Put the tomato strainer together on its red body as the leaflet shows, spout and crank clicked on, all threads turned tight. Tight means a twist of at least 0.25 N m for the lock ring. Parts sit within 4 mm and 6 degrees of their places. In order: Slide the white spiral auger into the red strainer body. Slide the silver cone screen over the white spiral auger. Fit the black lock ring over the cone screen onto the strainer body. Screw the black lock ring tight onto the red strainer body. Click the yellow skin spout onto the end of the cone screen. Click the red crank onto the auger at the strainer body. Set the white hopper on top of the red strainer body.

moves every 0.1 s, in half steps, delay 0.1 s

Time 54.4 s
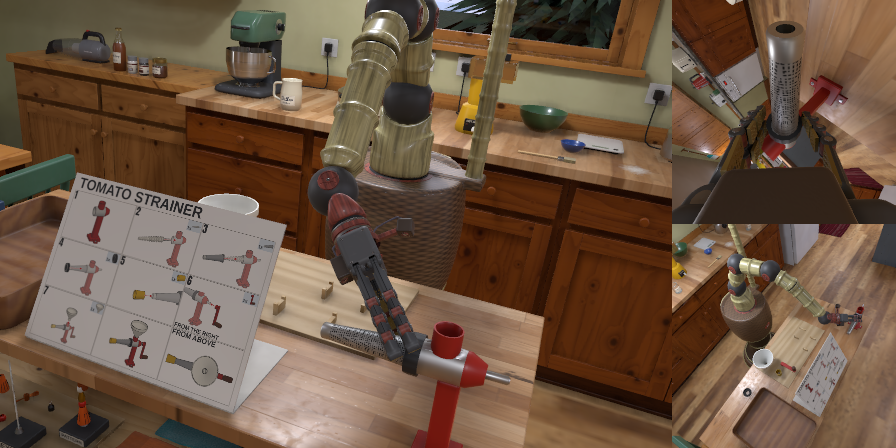C522 R534619428541557429529566570057e529513557

R502496497557500476500
R502496497557500476500
R502496497558500474500
R502496497553502476500
R502496497548502479500
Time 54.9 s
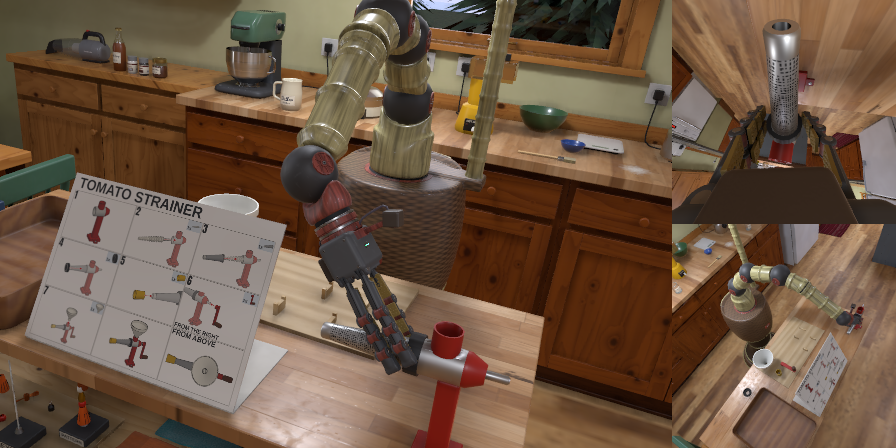C522 R534619428556575466538514592057e524519542

R501496498541502482513
R501496498531502487500
R503496499518502491500
Re493580486
R502496504e497556491
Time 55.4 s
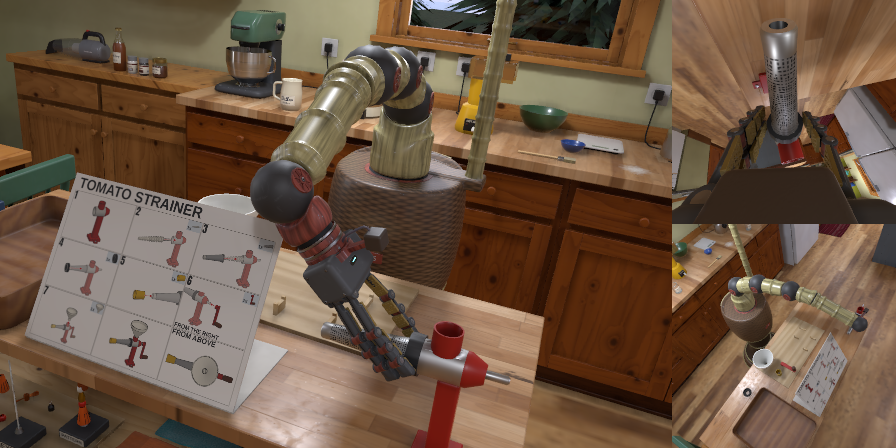C522 R534619427566575491538477590062e520541531

Re497544493
R499496509500500500500
hold
hold
hold
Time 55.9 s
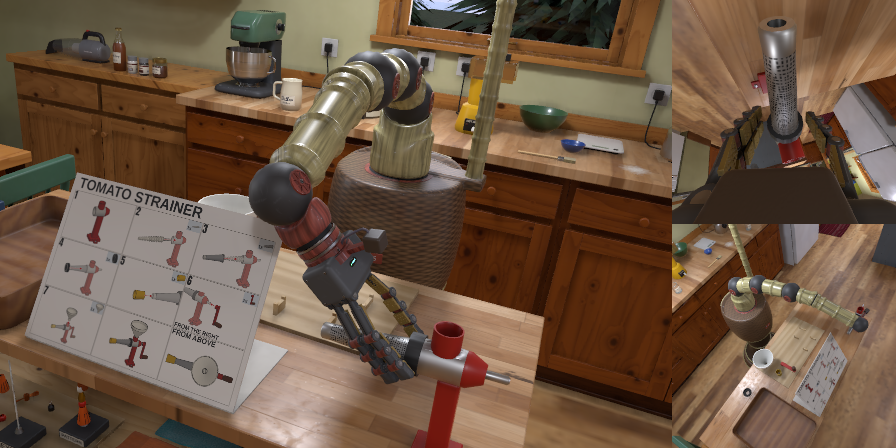C522 R534619427567574492538476589071e519543531

hold
R501494506491500503500
R501496506478500507500
R501492506465500512500
R500494507457500517500
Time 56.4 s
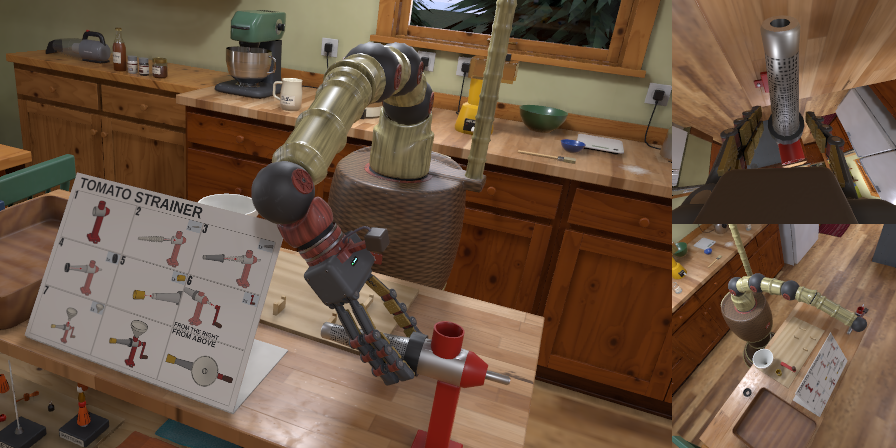C522 R534619427565575487538483591071e520536534

R501494506450500519500
R501496506445500523500
R499498504439502526500
R498496506436502527500
R498498506439500526500
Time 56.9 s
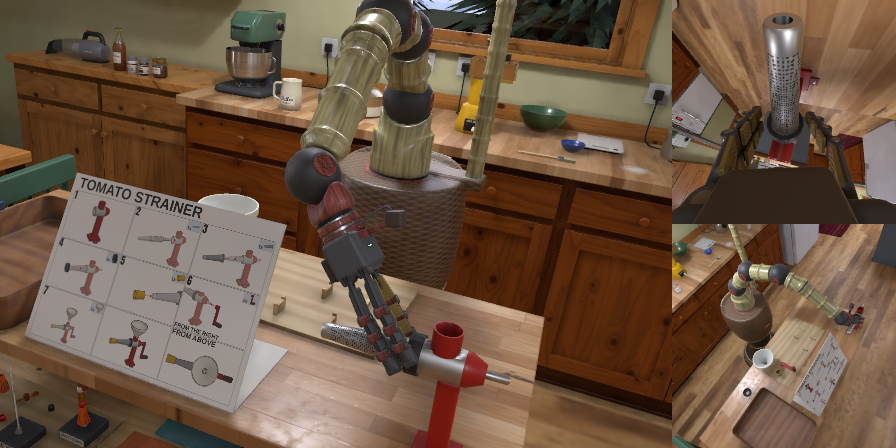C522 R534619427552571452537532587071e526515548

R498498506439500526500
R499500504442500526500
R499500504442500526500
R499496502437500525500
R499498504432500526500
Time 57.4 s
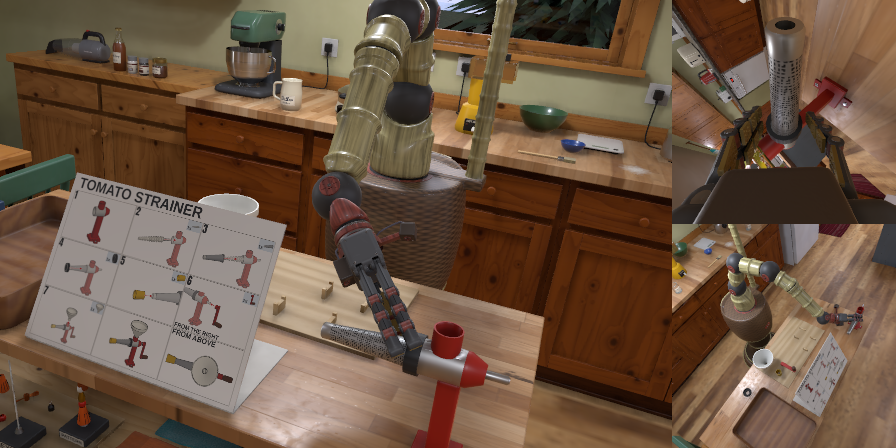C522 R534619428538550423526575561071e531518561

R498498503428500528500
R498496503428502528500
R498496503437502525460
R499494504454500517460
R499492504472500510460
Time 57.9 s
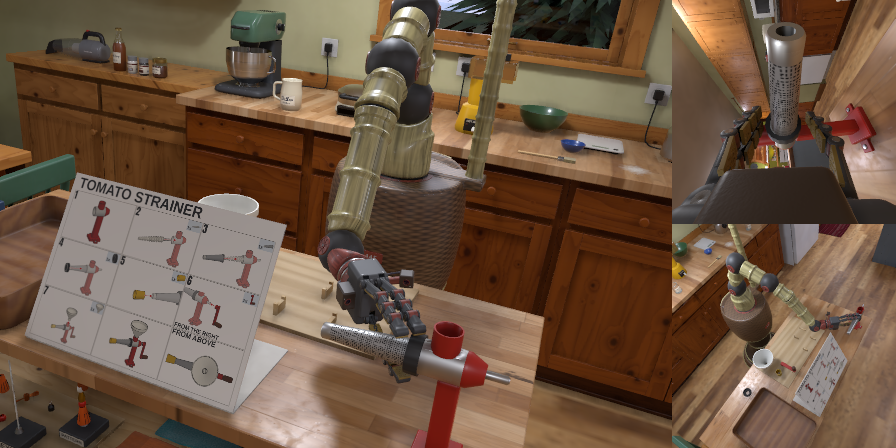C522 R534620429531504405502600504071e533541565

hold
R501492503499500497460
R502492501511500495460
R500494500527498489490
R501494498544498482490
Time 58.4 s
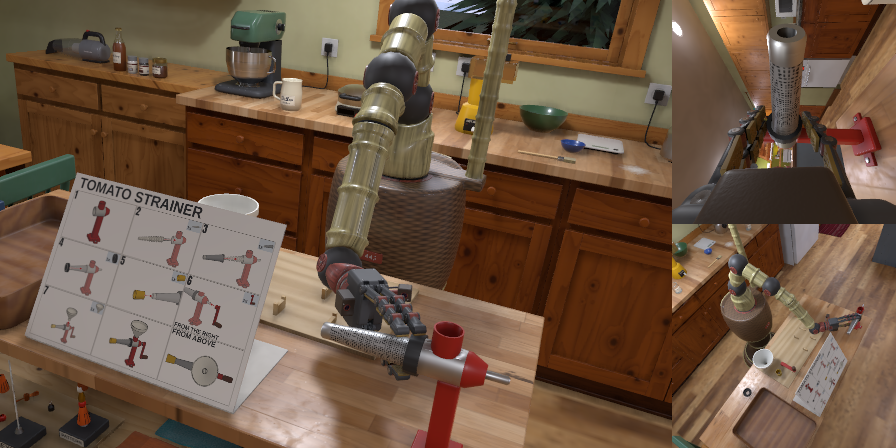C522 R534620429531495405498600494058e533545564

R502494497557498476490
R504494498567500473500
R502494497568500471500
R502494497564500473500
R503496495558500474500
